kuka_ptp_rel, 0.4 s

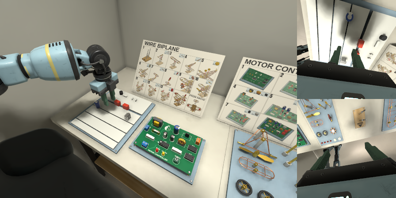R joints 11 128 28 104 128 -90 28, 413 -384 324, 0 0 -100, 0 -100 0, 110. L joints 116 72 -97 101 -90 85 -61, 473 436 79, 1 -1 -100, 100 1 1, 34. Torso joints 432. Base. Head 31 41. Camera 172 44 492, 64 39 -66, 52 -85 0

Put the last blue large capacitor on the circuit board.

L: PTP_REL {A1 -2.26, A2 4.97, A3 1.01, A4 -6.97, A5 -0.17, A6 -1.06, A7 -11.89}
